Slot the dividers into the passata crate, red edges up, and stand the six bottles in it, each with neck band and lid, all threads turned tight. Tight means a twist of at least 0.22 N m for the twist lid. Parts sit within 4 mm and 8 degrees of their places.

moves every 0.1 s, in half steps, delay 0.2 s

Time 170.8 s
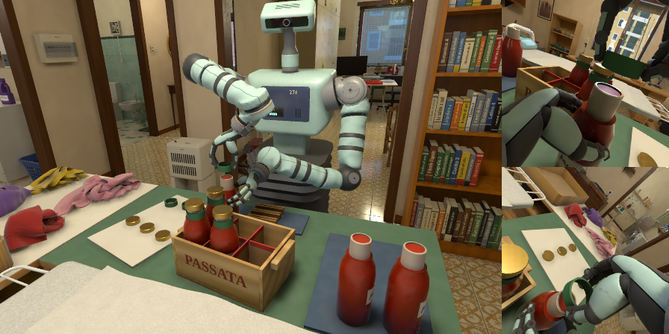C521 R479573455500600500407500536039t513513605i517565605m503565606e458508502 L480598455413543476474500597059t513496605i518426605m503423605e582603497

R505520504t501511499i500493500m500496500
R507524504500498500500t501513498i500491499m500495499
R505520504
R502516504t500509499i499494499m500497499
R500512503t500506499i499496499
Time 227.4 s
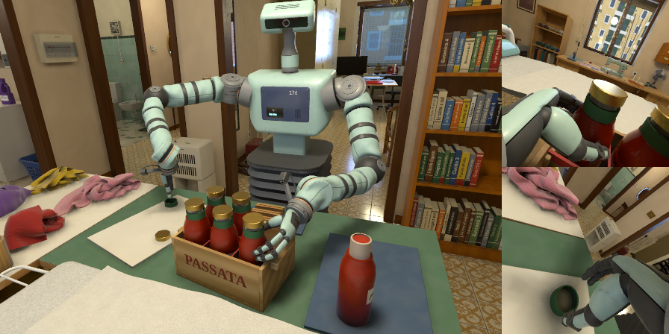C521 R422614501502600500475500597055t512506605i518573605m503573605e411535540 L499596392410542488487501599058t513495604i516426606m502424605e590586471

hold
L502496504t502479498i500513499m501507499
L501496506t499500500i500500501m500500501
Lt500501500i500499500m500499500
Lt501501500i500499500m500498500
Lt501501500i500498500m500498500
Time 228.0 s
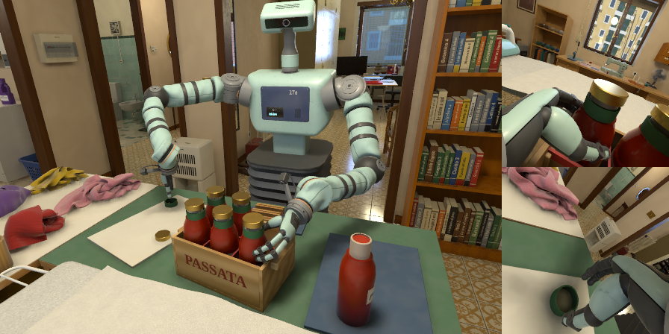C521 R422614501502600500475500597055t512506605i518573605m503573605e411535540 L499596392410542488487501599060t513497604i517425606m502423605e589586471

L503498503t501502500i500497500m500497500
Lt501509499i500492500m500492500
Lt500509499i500492499m501492499
Lt500505500i501494499m501496499
Li501500500m501500500
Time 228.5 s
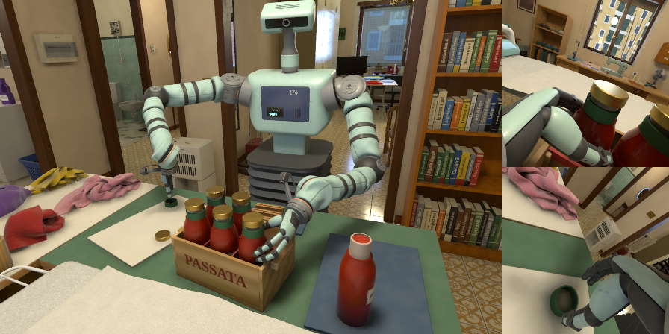C521 R422614501502600500475500597055t512506605i518573605m503573605e411535540 L499596392410542488487501599074t513503604i517418606m502417606e589586471

Lt500498501i501500499m501503500
L502498501
hold
hold
hold
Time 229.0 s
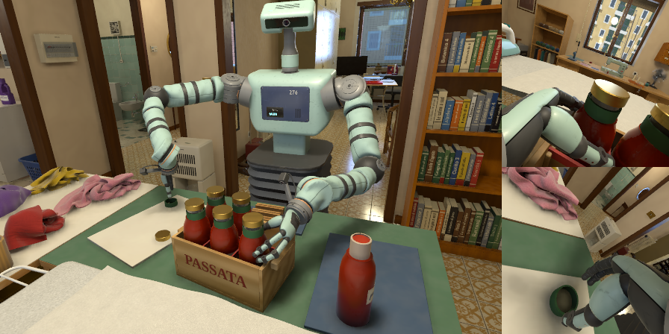C521 R422614501502600500475500597055t512506605i518573605m503573605e411535540 L499597392410542488487500599075t513505604i518419607m504416605e589586471

L502496501500498500500t500494500i500498498m500506500
Lt500489500i500504498m500511500
Lt499489500i500505498m500512500
Li500504498m500505500
Lt500502500i500506499m500499500
hold
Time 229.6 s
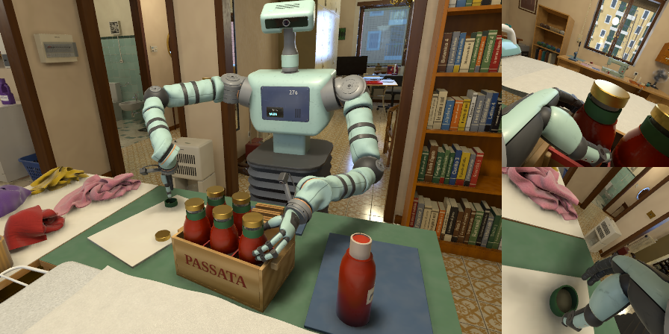C521 R422614502502600500475500597055t512506605i518573605m503573605e411535540 L499596392410542487486500599062t513499604i518425606m504424605e589586472

Lt500499500i500501500m499500500
Lt500481500i500509500m500506500
Lt501464496i499519499m500512499
L503496503t503454490i499527496m500515498
Li499527495
Lt503456489i500528494m500515497
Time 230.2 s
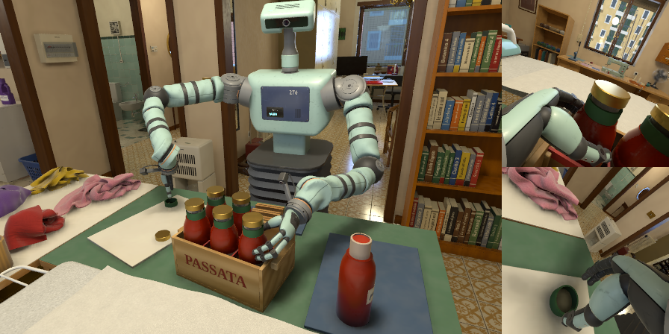C521 R422614502502600500475500597055t512506605i518573605m503573605e411535540 L499596392410542487486500599059t513498605i518428605m503425605e589586472

L503496500
L503494500
L503492500
L502490501
L503488503
L503488503
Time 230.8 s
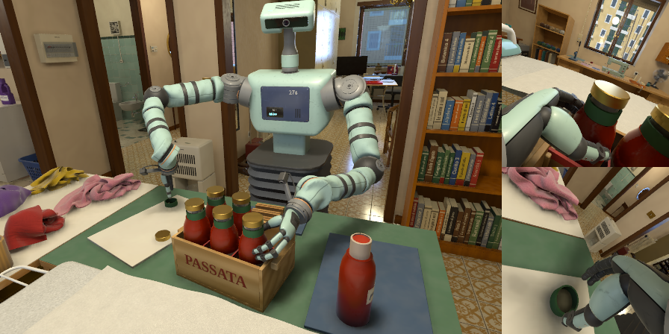C521 R422614501502600500475500597055t512506605i518573605m503573605e411535540 L499596392410543487486500599058t513497605i518428605m503425605e589586471

L502488501
L502486501
hold
L503488503
hold
